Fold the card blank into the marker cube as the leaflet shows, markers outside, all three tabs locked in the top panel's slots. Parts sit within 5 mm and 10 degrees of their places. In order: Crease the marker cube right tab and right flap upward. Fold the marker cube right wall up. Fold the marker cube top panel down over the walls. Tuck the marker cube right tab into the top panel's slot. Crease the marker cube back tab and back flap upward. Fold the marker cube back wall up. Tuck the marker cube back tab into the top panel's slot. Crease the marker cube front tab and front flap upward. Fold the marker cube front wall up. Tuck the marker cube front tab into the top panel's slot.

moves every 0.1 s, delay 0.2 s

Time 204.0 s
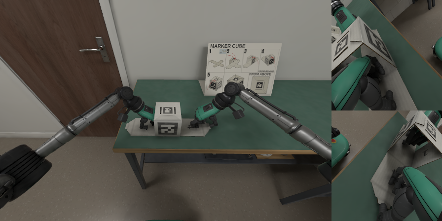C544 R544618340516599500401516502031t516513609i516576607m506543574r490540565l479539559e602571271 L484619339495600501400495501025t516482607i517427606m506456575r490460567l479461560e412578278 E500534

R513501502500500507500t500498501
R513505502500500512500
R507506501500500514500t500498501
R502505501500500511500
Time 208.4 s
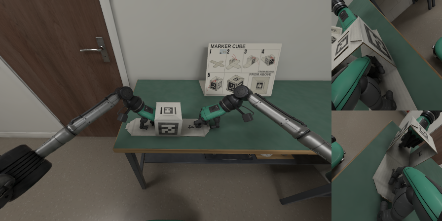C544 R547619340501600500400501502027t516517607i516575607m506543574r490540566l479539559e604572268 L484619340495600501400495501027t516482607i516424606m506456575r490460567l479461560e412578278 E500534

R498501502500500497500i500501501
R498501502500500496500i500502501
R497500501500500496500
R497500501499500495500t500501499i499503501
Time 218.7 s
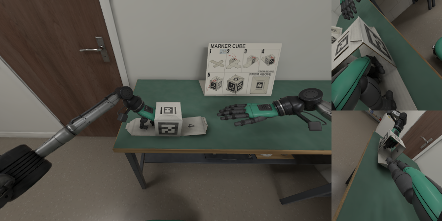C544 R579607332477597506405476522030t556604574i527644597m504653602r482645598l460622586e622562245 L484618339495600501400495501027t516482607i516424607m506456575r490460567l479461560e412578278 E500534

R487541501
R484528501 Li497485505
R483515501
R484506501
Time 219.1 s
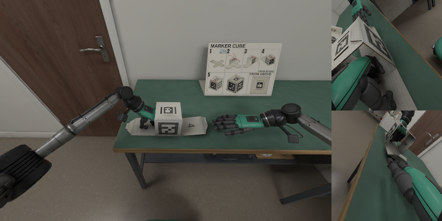C544 R575623332477597505405476522030t555604574i527644597m504653602r482645598l460623585e619568246 L484618339495600501400495501027t516482607i516424606m506456575r490460567l479461560e412578278 E500534

R487501502
R489500502
R492499502
R493496501500500501500
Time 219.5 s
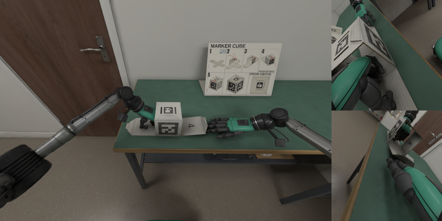C544 R568627332477597506405476522030t555604574i527644597m504654601r482645598l460623585e617571247 L484618339495600501400495501027t516482607i516424607m506456575r490460567l479461560e412578278 E500534

R491485501500500503500
R489475502501500505500
R485472502502500507500
R481476502502500508500
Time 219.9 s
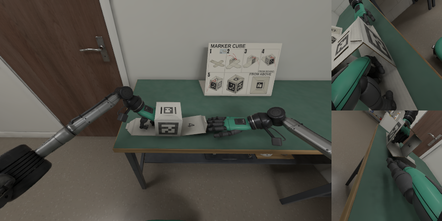C544 R564624332475597506406474522030t555604574i527644597m504653602r482645598l460623585e617571247 L484618339495600501400495501027t516482607i516424606m506456575r490460567l479461560e412578278 E500534

R476480503501500508500e499500502
R471484503501500508500e497503504
R468488503501500507500e495506504
R468490502501500507500
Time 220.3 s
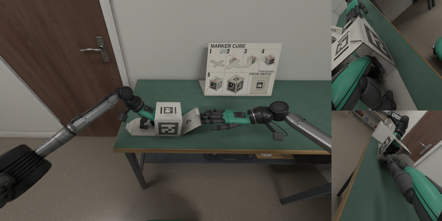C544 R556613332465593508409464521029t555604574i527644597m504653603r482645598l460623585e618570247 L484618339495600501400495501027t516482607i516424607m506456575r490460567l479461560e412578278 E500534

R476488502m500501499 Li497486505
R486487501
R491488502
R492492502m500501499
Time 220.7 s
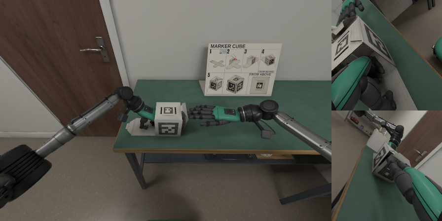C544 R543607333458590509412457520030t555604574i527644597m504653602r482645598l460623585e615573249 L484619339495600501400495501027t516482607i516424606m506456575r490460567l479461560e412578278 E500534

R490495502
R490497501
R491498501
R493500502
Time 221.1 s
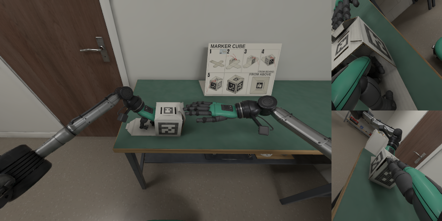C544 R539603333457590510412456520030t555604574i527644597m504654601r482645598l460623585e615572251 L484619340495600501400495501027t516482607i516424607m506456575r490460567l479461560e412578278 E500534

R496501502m500499501
hold
hold
Rm501499501
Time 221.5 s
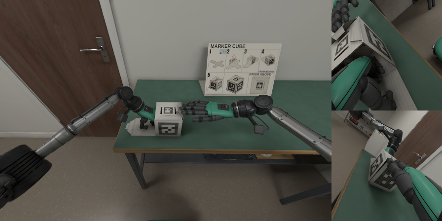C544 R536602333457590510412456520030t555604574i527644597m504654601r482645598l460623585e614573252 L484619340495600501400495501027t516482607i516424607m506456575r490460567l479461560e412578278 E500534

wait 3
R500501502
Rm500499502
hold
hold
Rm500500499
Rm500500501
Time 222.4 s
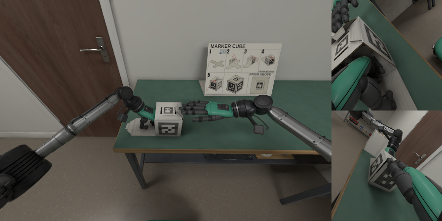C544 R536602333457590510412456520030t555604574i527644597m505654602r482645598l460623585e614573252 L484619340495600501400495501027t516482607i516424607m506456575r490460567l479461560e412578278 E500534

Rm500500499
Rm500499502
hold
hold
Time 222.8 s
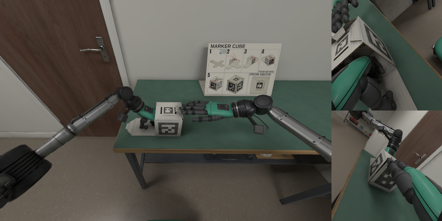C544 R535602333457590510412456520030t555604574i527644597m505654601r482645598l460623585e614573252 L484619340495600501400495501027t516482607i516424607m506456575r490460567l479461560e412578278 E500534

hold
R501502502500500500500
Rm499499501
Rm499499500
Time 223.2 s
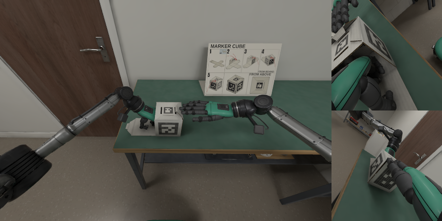C544 R536602333457590510412456520030t555604574i527644597m505654602r482645598l460623585e614573252 L484619340495600501400495501027t516482607i516424607m506456575r490460567l479461560e412578278 E500534

R500503501m499499500
Rm500500499
R499503501m500499501
R498503502m500498502
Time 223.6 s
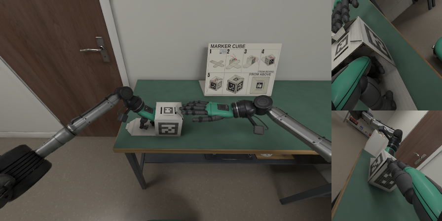C544 R536603333457590510413456520030t555604574i527644597m504654601r482645598l460623585e614573252 L484619340495600501400495501027t516482607i516424607m506456575r490460567l479461560e412578278 E500534

R498503502
R499503502
R499504501i500501499
R498504501i500501498m501498502
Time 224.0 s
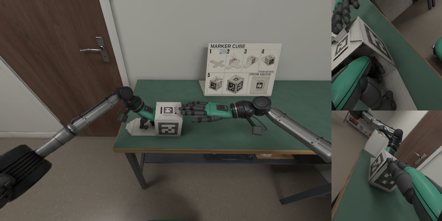C544 R535603333457590510413456520030t555604574i527644597m504654600r482645598l460623585e614574252 L484619340495600501400495501027t516482607i516424607m506456575r490460567l479461560e412578278 E500534

R499505501m501498502
R500506502m501498502
R500508501i500499500m501499502 Li497487506
R500509501i500498502
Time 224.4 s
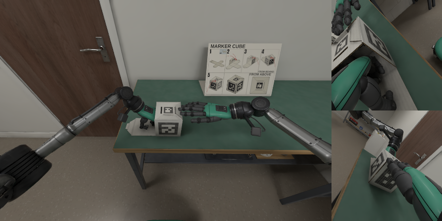C544 R534604333456589510413455520031t555604574i527645596m504655599r482645598l460623585e613574252 L484619340495600501400495501027t516482607i516424607m506456575r490460567l479461560e412578278 E500534

R501508501i500499501m500498504
R501507501i500498502m500496506
Ri500498501m501494507
Ri500497502m501493508
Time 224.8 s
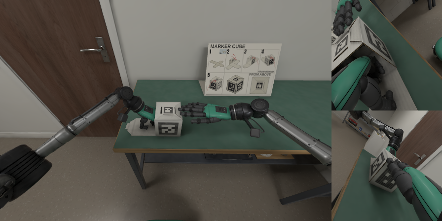C544 R534605333455589511414454520032t555604574i527646594m504657598r482645598l460623585e613575252 L484619340495600501400495501027t516482607i516424607m506456575r490460567l479461560e412578278 E500534

Ri500497502
Ri500497502
Ri500499500m500493508 L500511500
Ri500498500m500492508 L497506500
Ri500500498 L493500500i497486505
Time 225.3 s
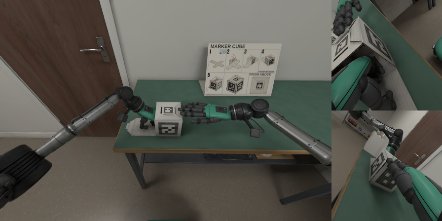C544 R534605333455589511414454520032t555604574i527646595m504656599r482645598l460623585e613575252 L484619340495600501400495501027t516482607i516424607m506456575r490460567l479461560e412578278 E500534

Ri500500498 L482493500i498487504
R501505501i500499498r500500499 L470489502500500501500i499491502
R501502500i500498500m500492509 L462490504500500497500i500502499
R500498500i500498502m499489512r499500500 L460494505499500493500i502511497
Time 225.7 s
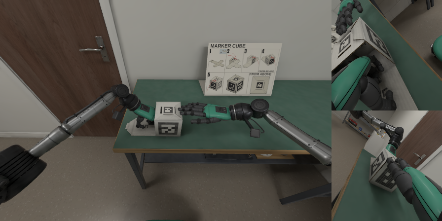C544 R534605333455589511414454520033t555604574i527647591m505657598r482645597l460623585e613575251 L480616339494600500400494501032t516482607i514413612m506456575r490460567l479461560e410577277 E500534

R500493500i500498504m499489512r500500501 L462499507499500491500i502511496
R500490500i500498505m499491510r500500501 L466502508500500490500i501508497
R501490500m499492509 L474503507500500492500
R501490500i500498504 L481502505500500494500
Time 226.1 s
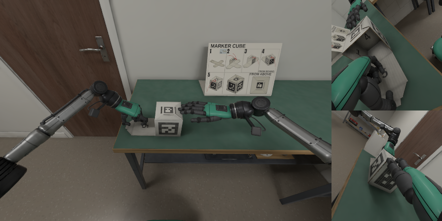C544 R534604333456589510413455520030t555604574i527645593m505653602r482645597l460623585e613574251 L464613341503600500400503501029t516482607i516420609m506456575r490460567l479461560e402576271 E500534

R501491500i500499502m500496504r500500499 L491501502
R500494500i500501500m500504496
R500497500i500501499m500506494r500500499
Rm500507493
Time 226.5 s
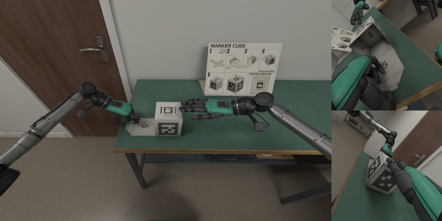C544 R534599333457590510413456520025t555604574i527643597m504645611r482645598l460623585e614573252 L456614343512599500401512502027t516482607i516423608m506456575r490460567l479461560e400576269 E500534

Rm500505495 L500500500
hold
hold
hold
R500499499r500500501
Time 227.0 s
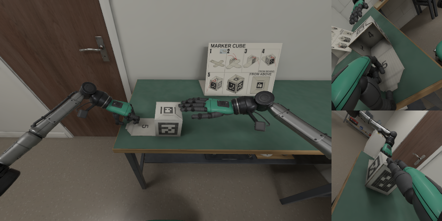C544 R534599333457590510412456520030t555604574i527643596m504654602r482645597l460623585e614572252 L456614343512599500401512502027t516482607i516423608m506456575r490460567l479461560e400576269 E500534

R499499498
Re503496500
hold
hold
hold
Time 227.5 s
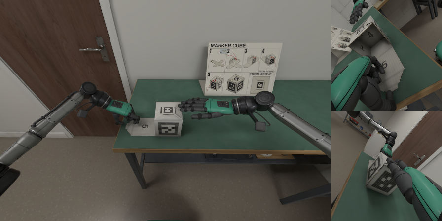C544 R534598332457590510412456520030t555604574i527644596m504654602r482645598l460623585e614572252 L456614343512599500401512502027t516482607i516423608m506456575r490460567l479461560e400576269 E500534

R496509500501500505500 L500507500500500501500
R493517500502500508500 L500514500499500502500
R495514500502500506500 L501514500499500502500
R498505501501500503500 L501509500500500502500
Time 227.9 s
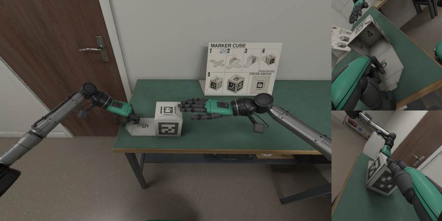C544 R533601332453588510415452520030t555604574i527644596m504654602r482645598l460623585e614572252 L456616343511599500401511502027t516482607i516423608m506456575r490460567l479461560e400576269 E500534

L500506500
hold
R500500501 Lt500501500
hold
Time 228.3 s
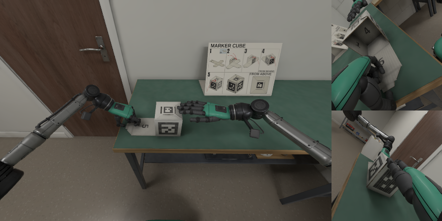C544 R532603333450586512417448519030t555604574i527644596m504654602r482645598l460623585e612576251 L456618343509600500400509501027t516482606i516423608m506456575r490460567l479461560e401577270 E500534

hold
L500505499
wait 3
R503500501 L503503499
R505501501 L507501499
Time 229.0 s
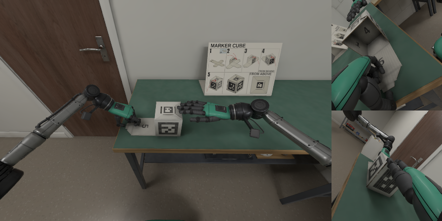C544 R532603333450586512417448519030t555604574i527644596m504654602r482645598l460623585e613576251 L456618343508600500400508501027t516482606i516423608m506456575r490460567l479461560e401577270 E500534

R504501501 L510501500
R502501500 L509501500
R501502500 L506501499
R500505500
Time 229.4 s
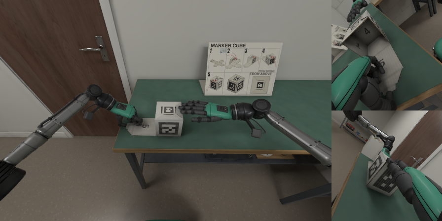C544 R533603333450586512417448519030t555604574i527644596m504654602r482645598l460623585e613575250 L459618343508600500400508501028t516483607i516423608m506456575r490460567l479461560e401577270 E500534

R500513500
R500519500
R500516500m500497503r500501499
Ri500498503m500496504r500499501
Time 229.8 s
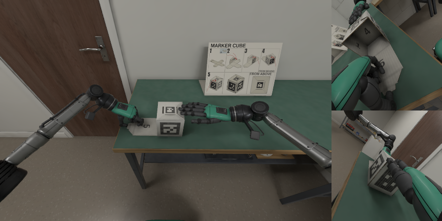C544 R533606333449585512417448519032t555604574i527645594m504656600r482647596l460623585e612577250 L460618343509600500400509501028t516483607i516423608m506456575r490460567l479461560e402577270 E500534

Ri500495507
Ri499494508r500496504
Rm500495505r500496505
Ri499492509r500495505 L504502501500500504500
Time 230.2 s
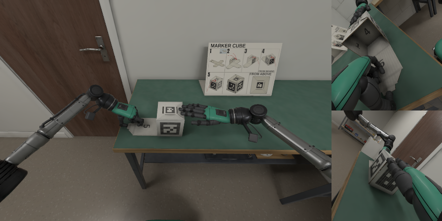C544 R533607333447584513418446519034t555604574i527648591m504657597r482649593l460623585e611578250 L460618343509600500400509502028t515483607i516423608m506456575r490460567l479461560e402577270 E500534

Ri499492510m500494507r500495506 L507502501500500507500
Ri499492510m500494508r500495505 L508501500500500508500t501499500
R501509499i500492509r500495505 L508500500500500508500e501494506
Ri500493508r500496503 L507499500500500508500t500498500i500500501
